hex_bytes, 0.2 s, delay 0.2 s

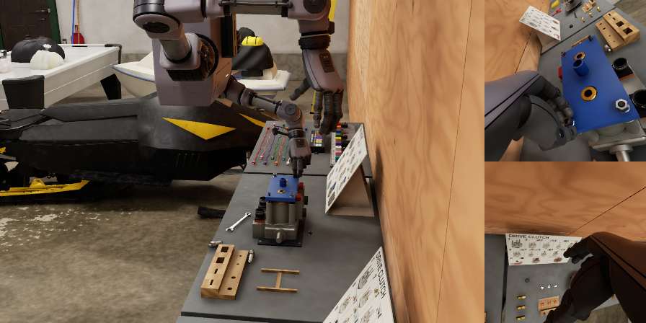R 145 302 1166, -35 89 30, 61 46 -65, 96, tips 15 -12 123, 26 105 124, 5 106 125, -16 106 122, -40 102 103. L 189 764 2002, -1 100 1, -13 -1 99, 11, tips 15 -33 124, 22 -60 124, 5 -59 124, -12 -42 56, -27 -39 52. Base. Camera 1753, -1 33 94, 100 2 0

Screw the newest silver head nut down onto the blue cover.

80080080080080080000080080080080080080080080080080080080080080080080080080080480035CE25800800800800800800800800800800800800800800800800800800
